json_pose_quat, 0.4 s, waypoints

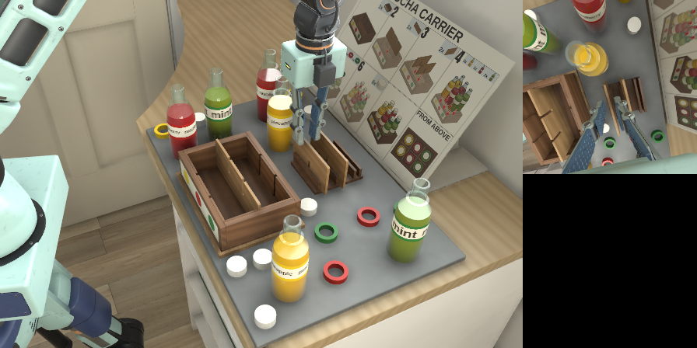R 539 221 114, -1 0 -100, 95 31 -1, 22. Base. Camera 355 -557 738, 9 73 -68, 99 -12 0
{"arm": {"position": [0.539, 0.221, 0.114], "rotation": [0.002, -0.586, -0.810, 0.002], "gripper": 0.022}, "base": [0.000, 0.000, 0.000]}

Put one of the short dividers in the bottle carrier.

{"arm": {"position": [0.540, 0.220, 0.079], "rotation": [0.002, -0.585, -0.811, 0.001], "gripper": 0.000}}
